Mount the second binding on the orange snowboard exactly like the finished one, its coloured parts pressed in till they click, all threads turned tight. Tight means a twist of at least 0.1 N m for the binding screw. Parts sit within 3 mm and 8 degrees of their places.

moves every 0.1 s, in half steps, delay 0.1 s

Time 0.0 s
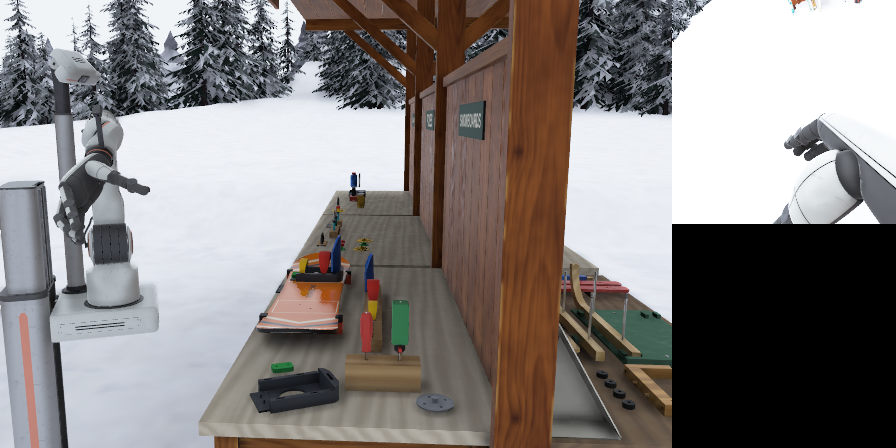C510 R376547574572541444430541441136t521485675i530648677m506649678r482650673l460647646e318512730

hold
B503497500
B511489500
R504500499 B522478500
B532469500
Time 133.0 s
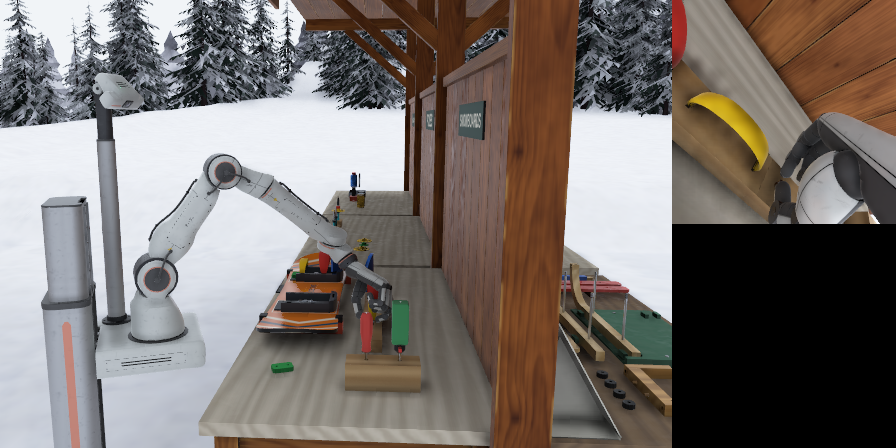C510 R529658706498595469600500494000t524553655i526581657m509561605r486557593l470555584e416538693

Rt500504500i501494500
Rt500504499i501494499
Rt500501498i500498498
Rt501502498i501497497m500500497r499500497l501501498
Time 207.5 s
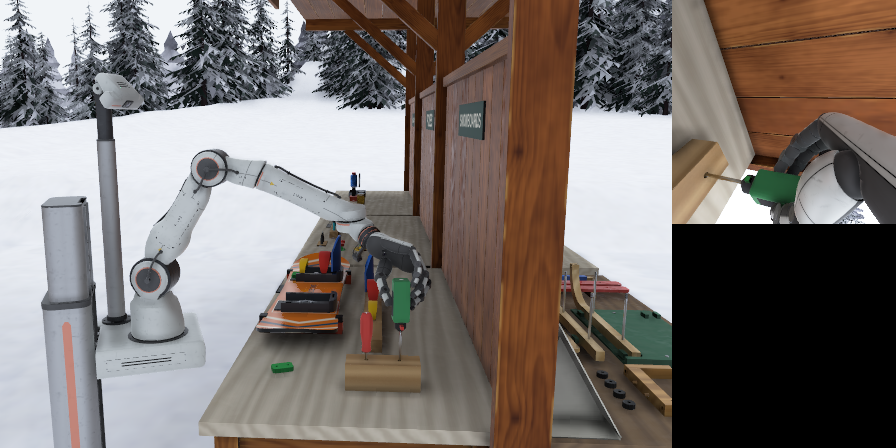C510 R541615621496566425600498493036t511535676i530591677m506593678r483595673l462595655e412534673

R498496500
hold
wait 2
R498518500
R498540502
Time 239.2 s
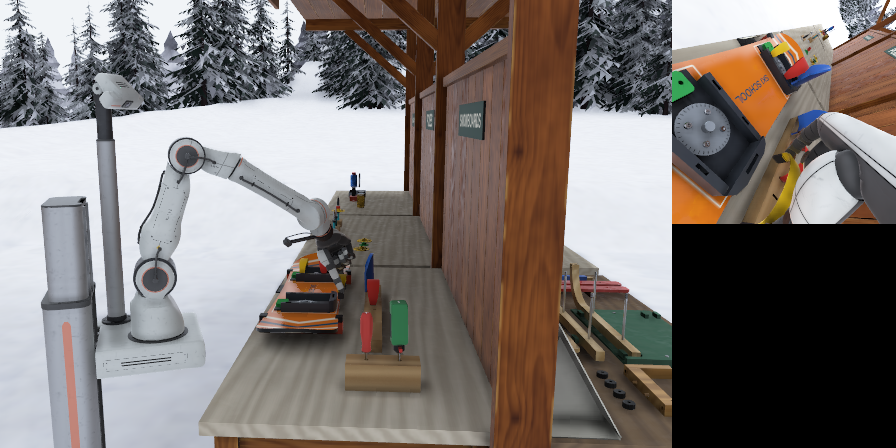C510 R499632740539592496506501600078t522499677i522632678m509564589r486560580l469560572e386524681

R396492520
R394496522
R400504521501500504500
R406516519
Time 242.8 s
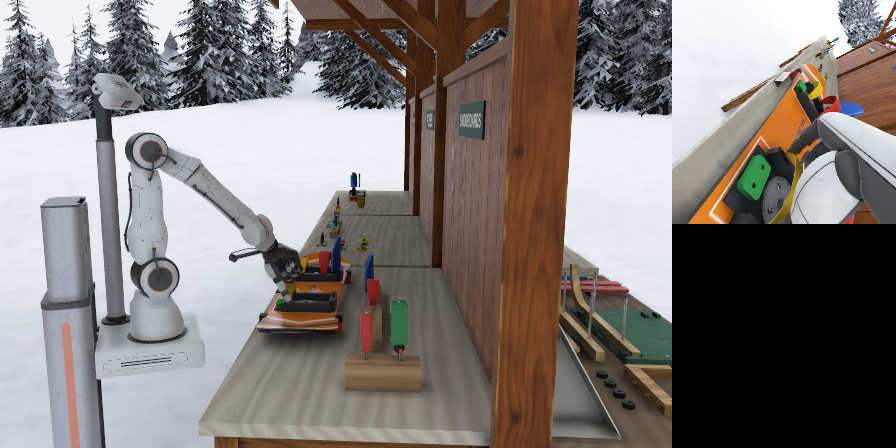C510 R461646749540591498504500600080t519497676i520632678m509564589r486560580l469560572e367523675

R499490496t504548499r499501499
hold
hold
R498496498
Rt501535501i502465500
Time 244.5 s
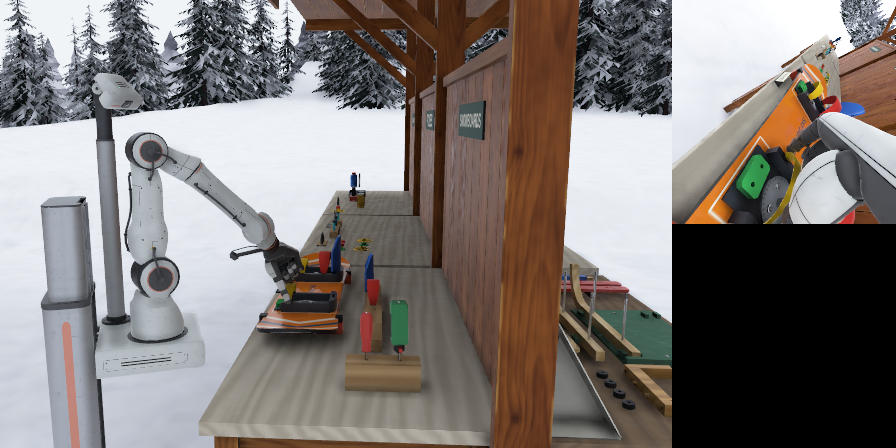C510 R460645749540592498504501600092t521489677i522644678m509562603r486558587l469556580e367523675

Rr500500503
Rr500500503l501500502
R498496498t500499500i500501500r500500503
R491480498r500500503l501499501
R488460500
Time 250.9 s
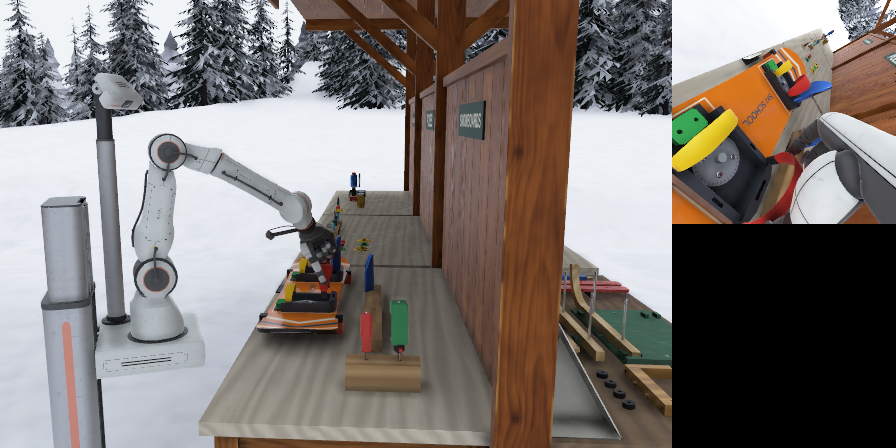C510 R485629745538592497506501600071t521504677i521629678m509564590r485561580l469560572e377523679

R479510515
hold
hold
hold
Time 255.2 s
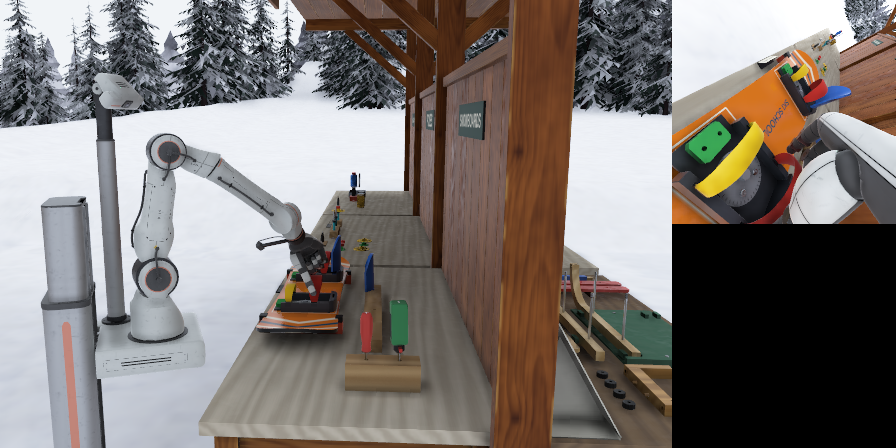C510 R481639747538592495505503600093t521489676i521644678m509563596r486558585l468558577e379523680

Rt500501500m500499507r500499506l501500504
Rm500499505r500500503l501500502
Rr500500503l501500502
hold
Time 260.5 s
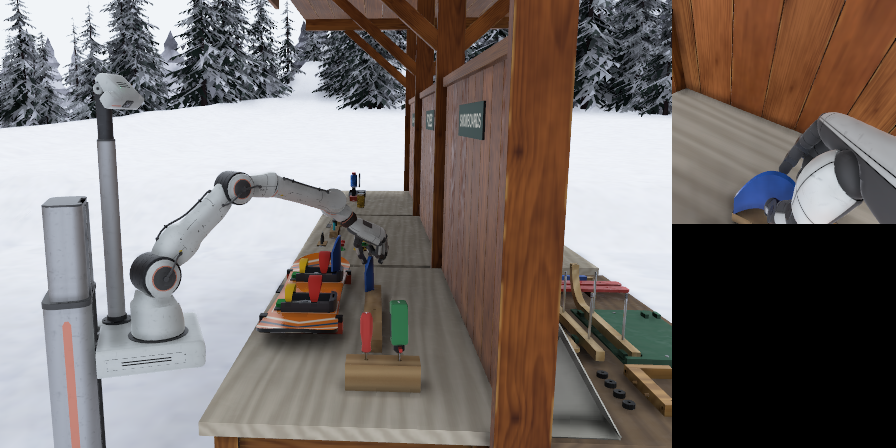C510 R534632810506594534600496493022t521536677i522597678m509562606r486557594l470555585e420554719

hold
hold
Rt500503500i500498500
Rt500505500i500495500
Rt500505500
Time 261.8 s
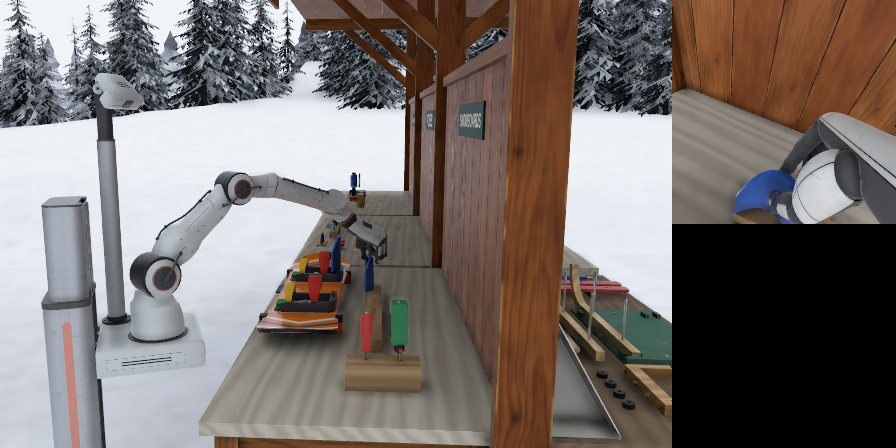C510 R534632810506594534600496493003t521548677i522584678m509561606r486557594l470555585e420554719

Rt500504500i500495500
Rt500504500i501494500
Rt500504500i500499500
Rt500504500
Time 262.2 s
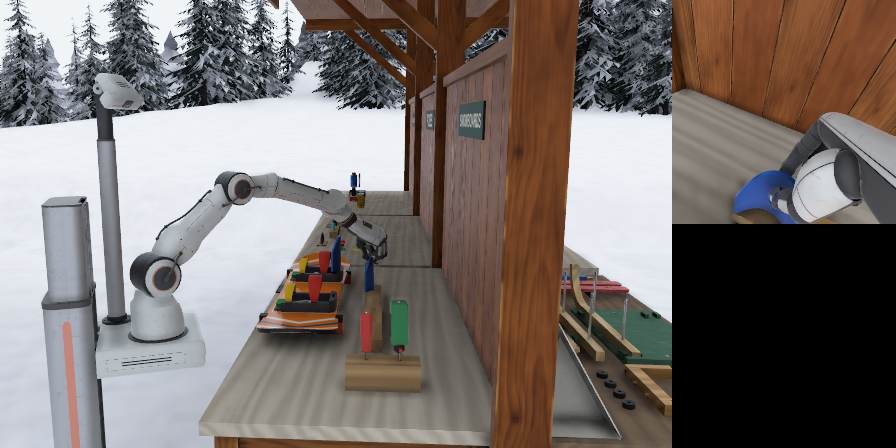C510 R534632810506594534600496493000t521552677i523579679m509561606r486557594l470555585e420554719

Rt500506498i501490497m500500499r500500499
Rt502521492i505474490m500500496r500501496l500500497
Rt504535484i508460481m500499495r500500496l501500496
R499494496t505541480i508457477m500500495r500500496
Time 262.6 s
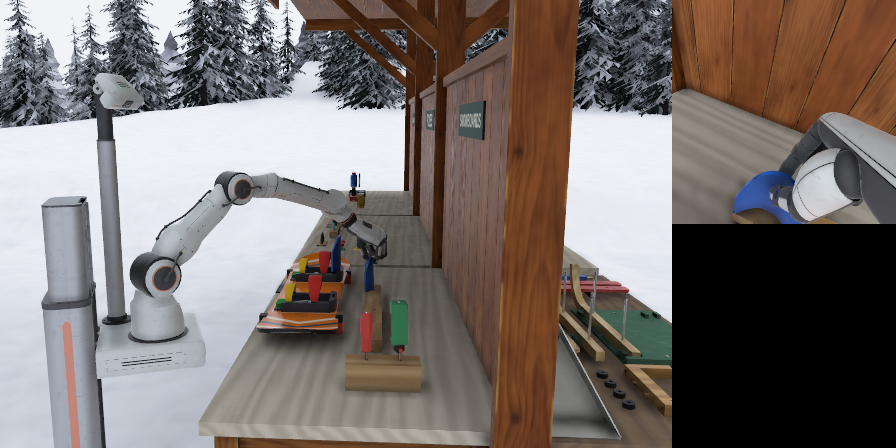C510 R534632810506594534600496493000t522555676i525577679m509561602r486557591l470556582e420554719

R498476498t504540481m500500495r500500496l501501496
R497458496m500500495r500500496
R491450486m500500496r500501496l501501497
R483458469m500500496r500501496l500501497
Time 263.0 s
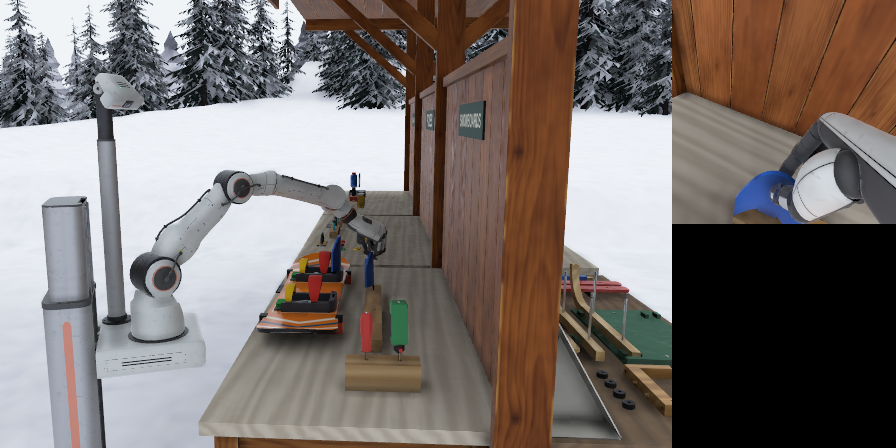C510 R534626810507594534600496493000t521555676i524577678m509561597r486557587l470557579e419553719

R470466445m500500496r500501496l500501497
R458470423500498502500
R449470411t507539481m500501496r500501496l500501497
R448470407499500504500
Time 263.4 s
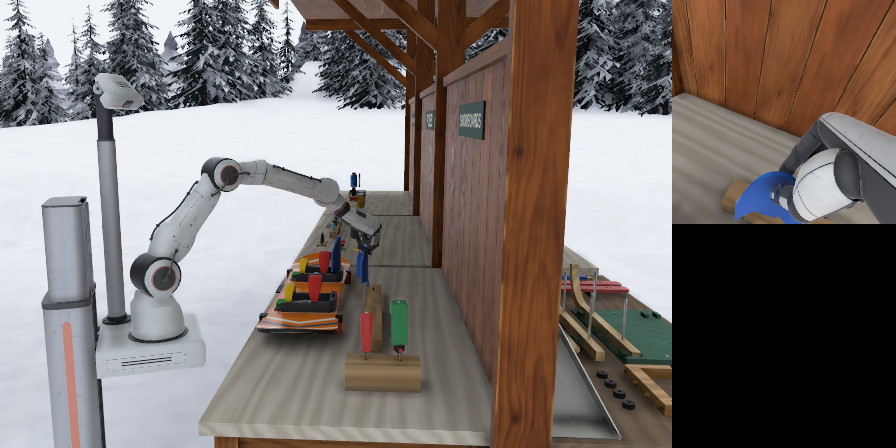C510 R525618795506594535600496494000t520556676i524577678m509562592r486558582l469558575e409539707

R448470407
R450470408m500502498r499502498l500501499
R448470409499498504500
R448472409
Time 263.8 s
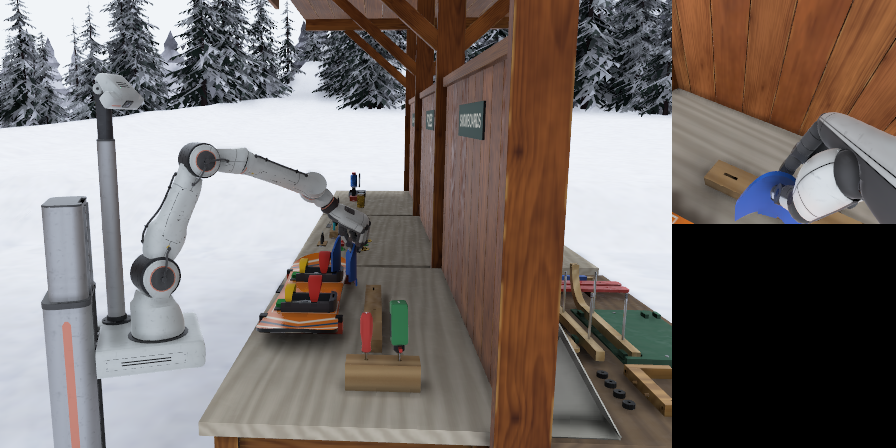C510 R514612775505594535600497494000t520556676i524577679m509564589r486560580l469559573e395529693

R448474405
R446478405499500504500
R449488411
R452500416497500505500
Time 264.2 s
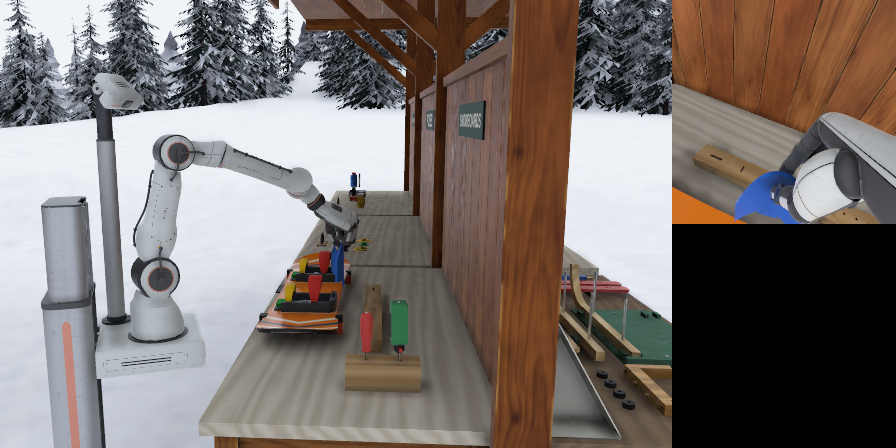C510 R503608755504593535600498494000t520556676i524577679m509564589r485560579l469560573e380523682

R464512434
R477518458
R489514478
hold
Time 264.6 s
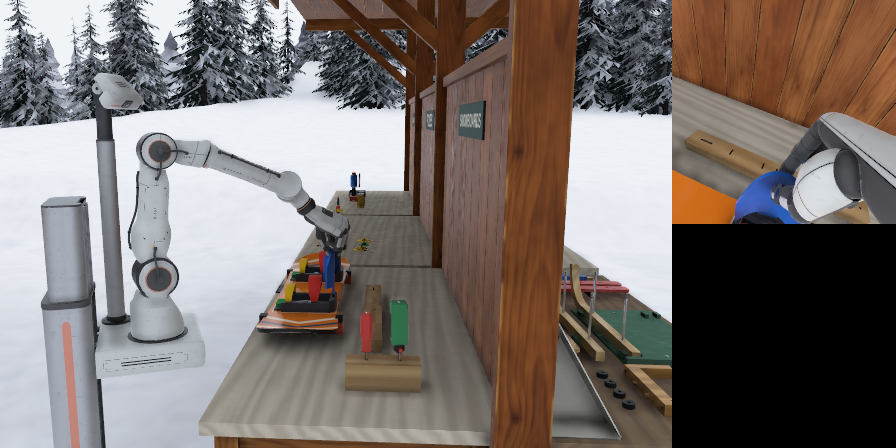C510 R497611745503594534600500494000t520556676i524577679m509564589r485560579l469560573e373523678

hold
Rt508539481r500501500
hold
R498500498500504500500
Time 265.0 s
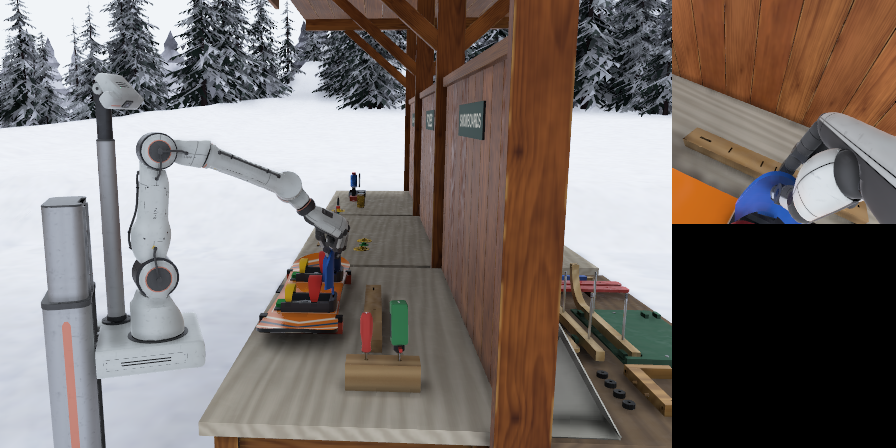C510 R497611745502594534600500494000t521556676i524577679m509564589r486561580l469560573e373523678

R498502498502508500500
R498502498502510498500
R498502498500510498500
R496502499500510498500
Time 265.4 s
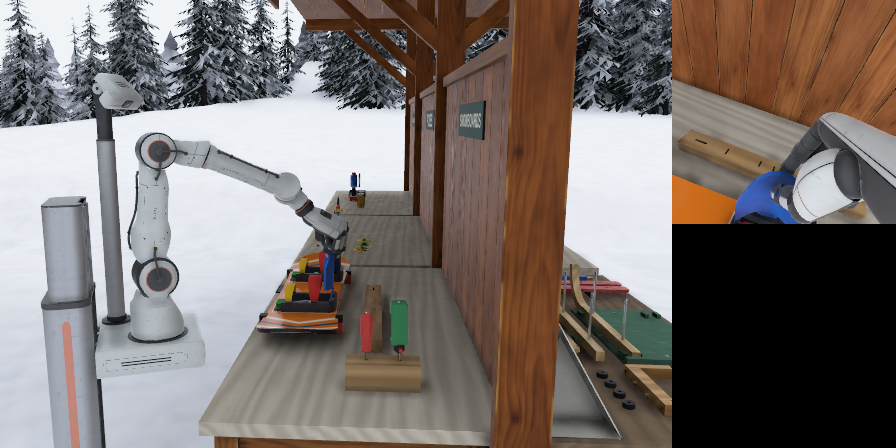C510 R497612745505594534599499487000t521556676i524577679m509564589r486561580l469560573e373523677

R498502498502510498500
R498504498502508498500
R498508498500506500500
R498512498500504500500
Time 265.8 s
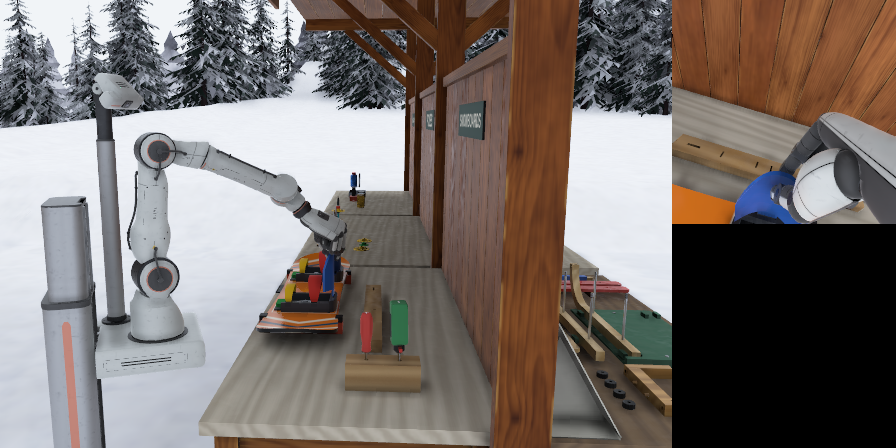C510 R497613745508594534598498481000t521556676i524577679m509564589r486561580l469560573e372523677

R500514498
R500510498t509539482
hold
hold
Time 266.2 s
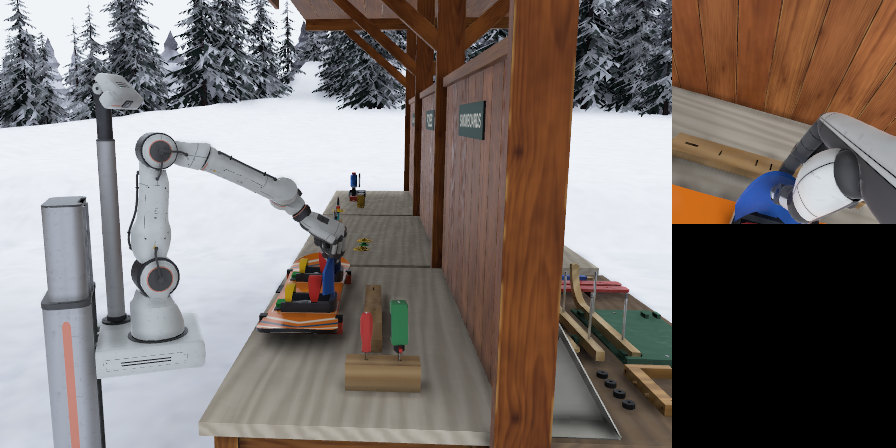C510 R497616745509593534598498480000t521556676i524577679m509564589r486561580l469560573e373523678

hold
R498512498
R498524498
R500532498
R500530498
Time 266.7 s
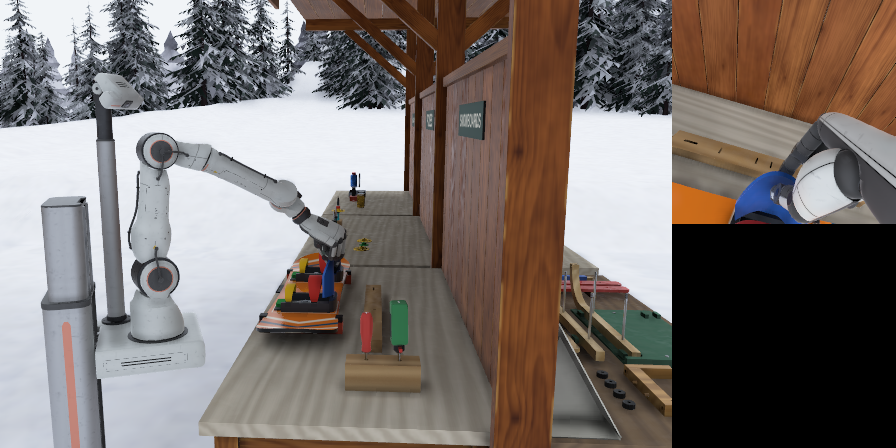C510 R497619745509594534598498480000t521556676i524577679m509564589r486561580l469560573e374523678

R497536496
R498546498t505539481
R498546498
hold
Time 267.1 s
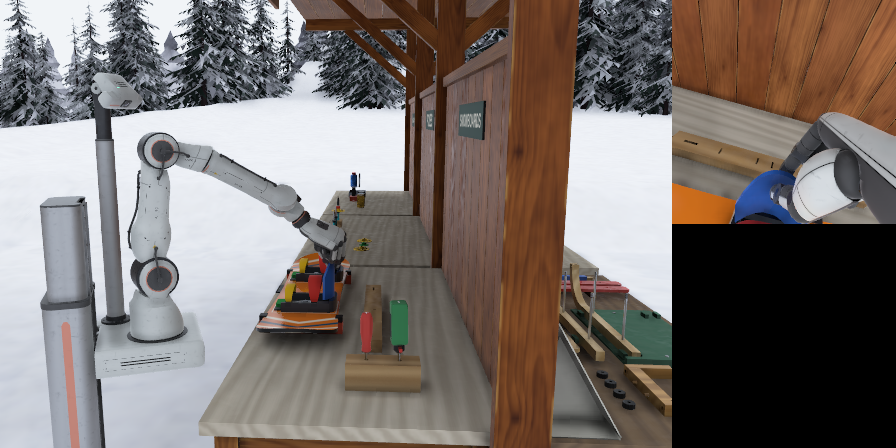C510 R497620745511593536598496480000t521556675i524577678m509564589r486561580l469560573e375523679

hold
R498530498
R498516498
R498504498
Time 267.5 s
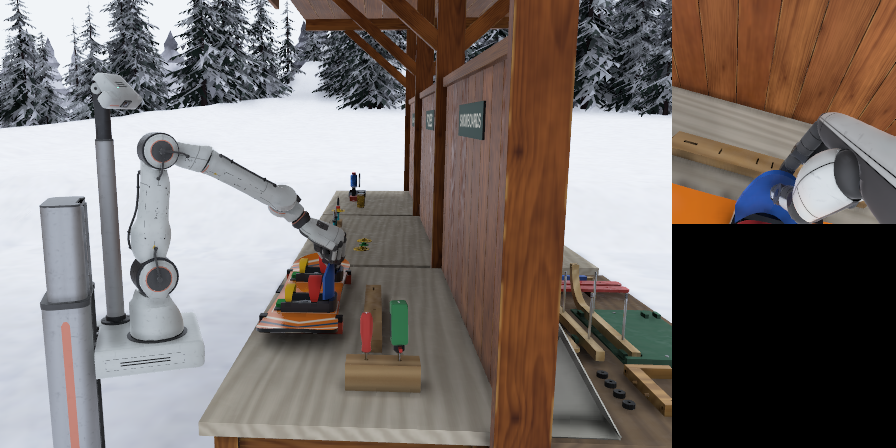C510 R497620745510593535598497480000t521556675i524576678m509564589r486561580l469560573e375523679

R498494498
R498492500
hold
hold
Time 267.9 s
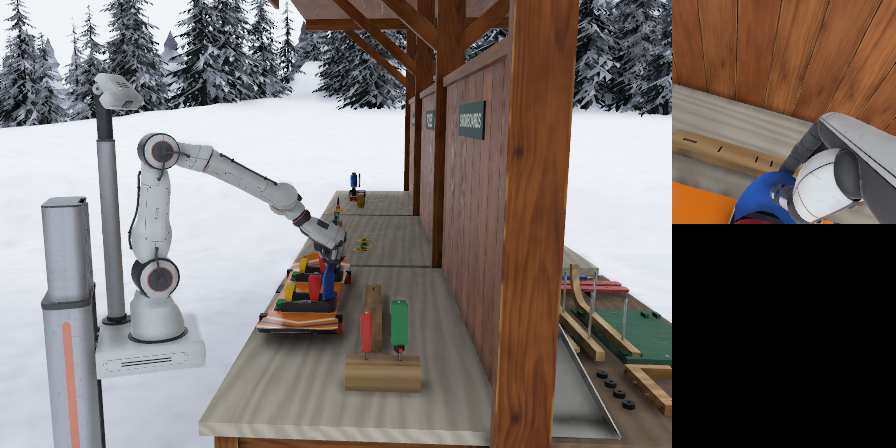C510 R497620745509594534598498480000t520555675i524577678m509564589r486561580l469560573e374523678

R500496498
Rt505530488i506467485
R498498498t502511497i502489496
Rt500499500i500501500
Ri500501500
Rt500498500i500501500
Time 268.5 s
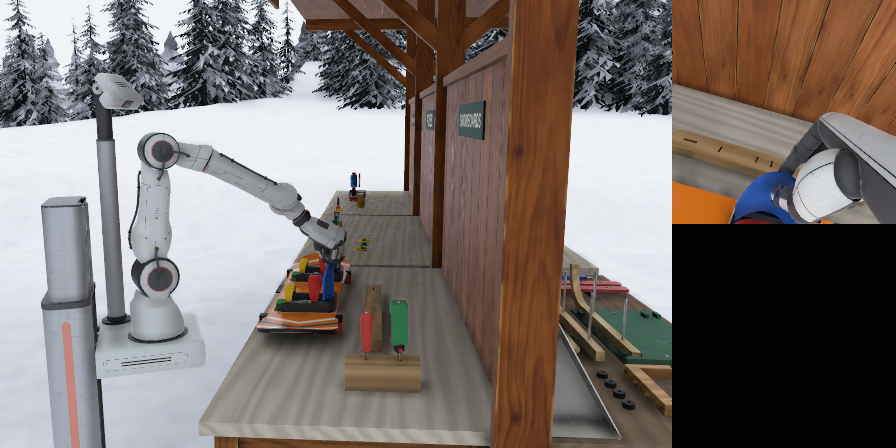C510 R497620745509593534598498480000t520554676i523579679m509564589r486561580l469560573e374523679

Rt500498499i500501499
Rt500495500i499506499m500499502r500499502l500499502
Rt501489500i498513498m500500503r500498506l500500504
R500498498t501491501i498513499m500498510r500498505l501498505
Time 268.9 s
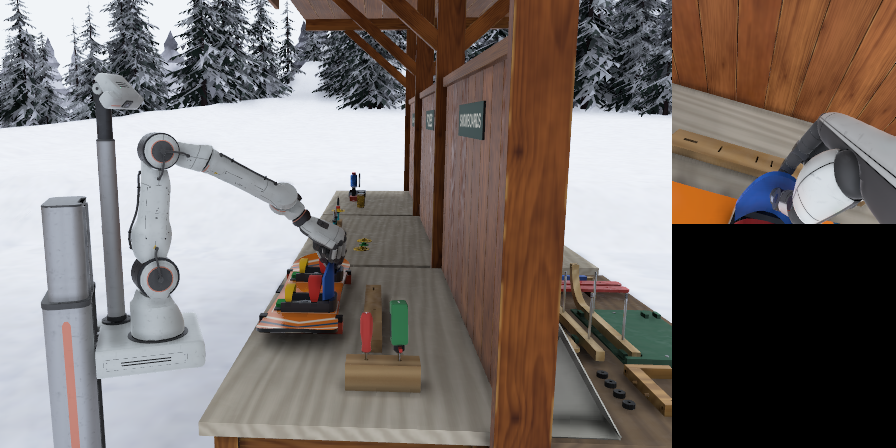C510 R497620745509593534598498480002t520550675i523582678m509564590r486560581l468559574e374523679

Rt501494501i499507500m500499506r500498509l502497508
Rm499499510
Rm499500508r500499507l501499505
Rr500500503
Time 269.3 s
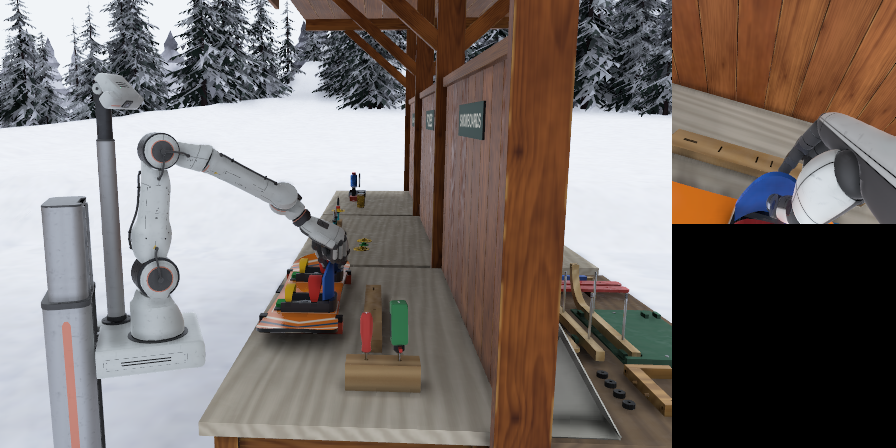C510 R497620745509594534598498480014t521542677i522593678m509562600r486557590l470556582e374523679

Rr500500503l500500502
Rm500500502
R500496498t501496500i500503500
R496476491t501490500i500508500
R492454481t500485500i499514500
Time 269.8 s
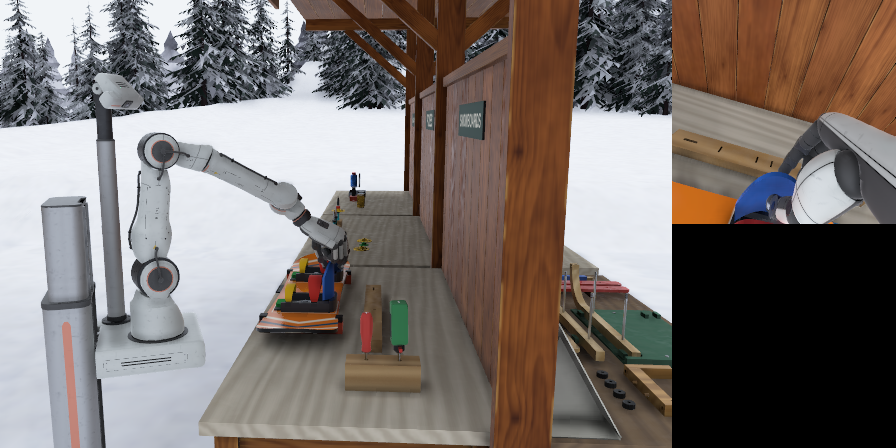C510 R497618744509594534598498480019t521538677i522595678m509562606r486557594l470556584e373523678

R484436471t500483500i499517500
R472428463
R453430459t500493500
R440438457
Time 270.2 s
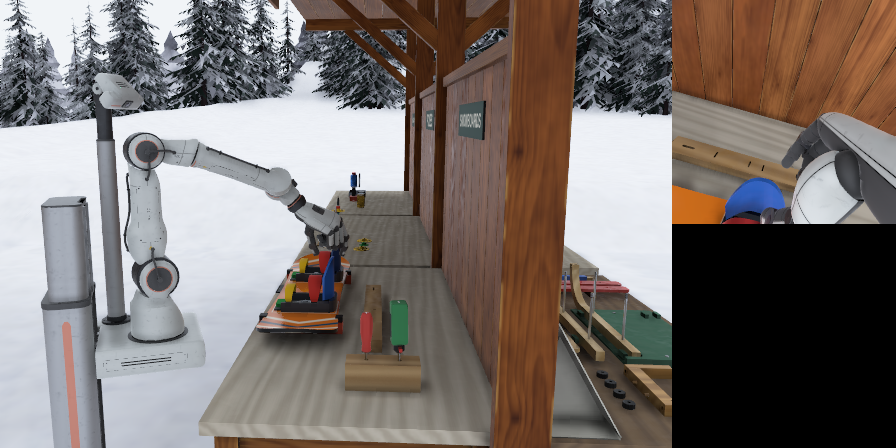C510 R491604737509593535598498480043t521522677i521612678m509562606r486557594l470556584e361523672

R448454464
R464470475
R483486487
R493496495
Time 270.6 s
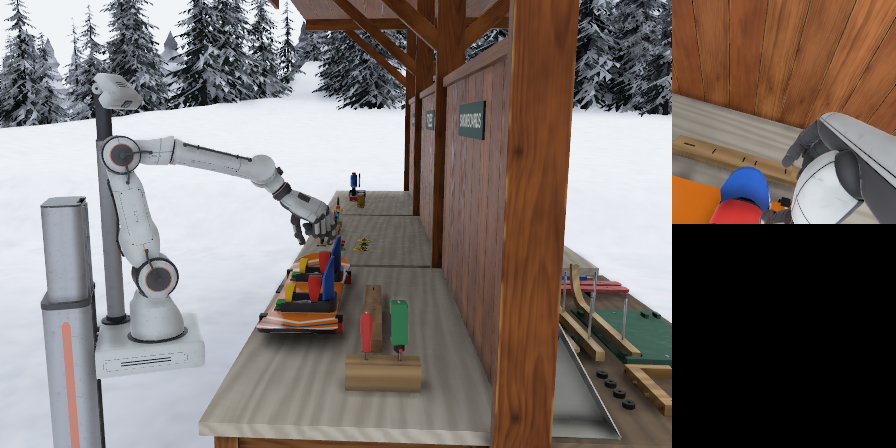C510 R483596731510593535598497480045t521521677i521612678m509562606r486557594l470556584e351525667

hold
hold
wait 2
R502500500
hold
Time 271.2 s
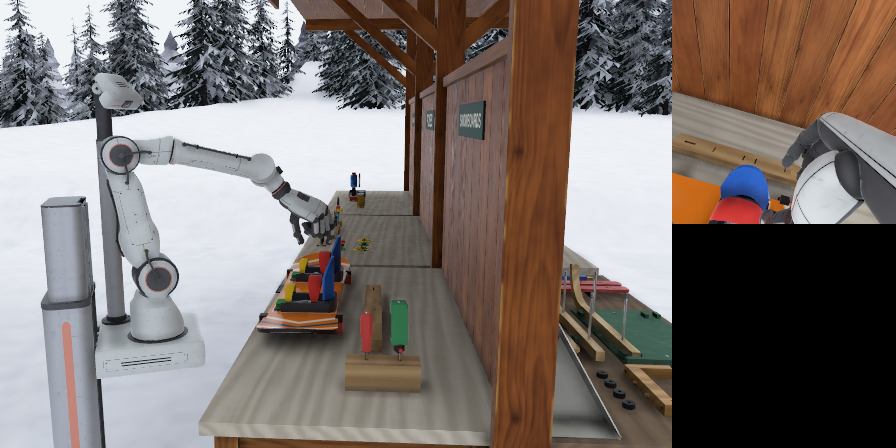C510 R482596731509593534598498480045t521521677i521612678m509562606r486557594l470556584e351525667

hold
hold
hold
hold
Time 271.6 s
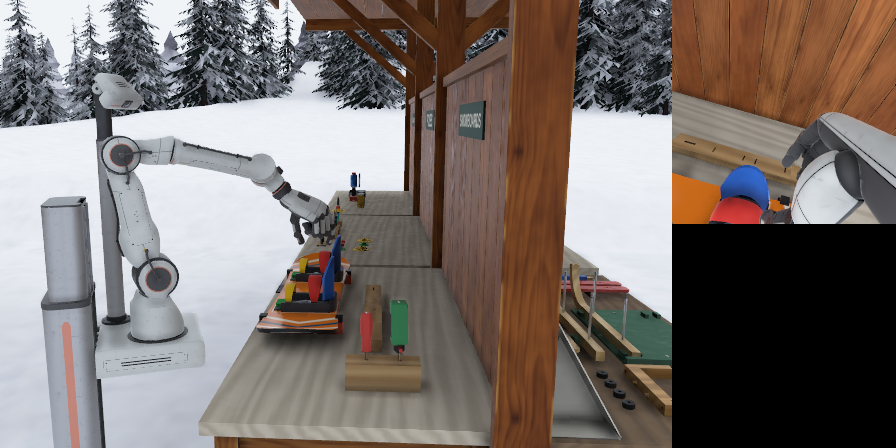C510 R483596731509593534598498480045t521521677i521612678m509562606r486557594l470556584e351525667

hold
hold
hold
hold
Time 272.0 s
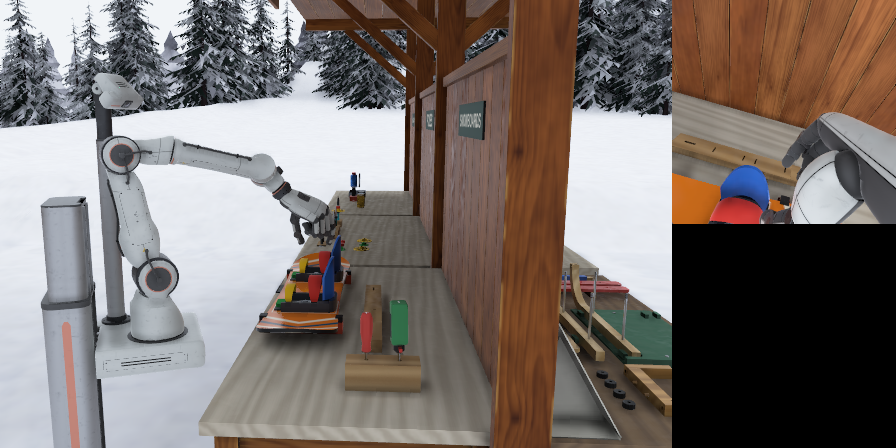C510 R483596731509593534598498480045t521521677i521612678m509562606r486557594l470556584e351525667

hold
hold
hold
hold
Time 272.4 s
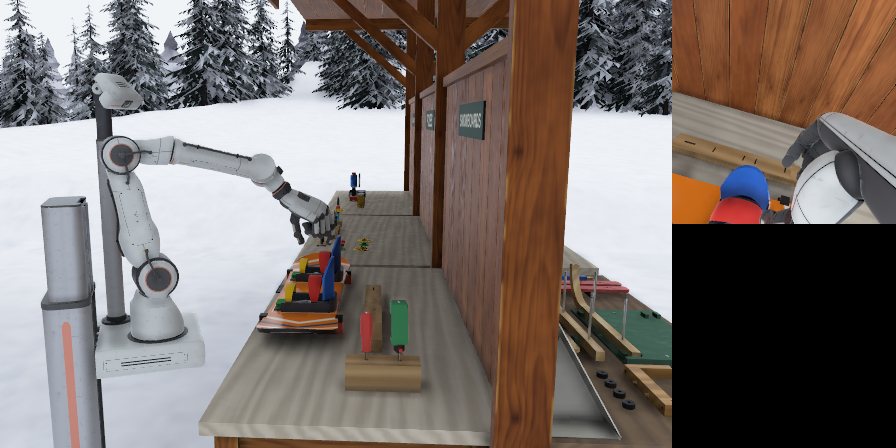C510 R483596731509593534598498480045t521521677i521612678m509562606r486557594l470556584e351525667

done
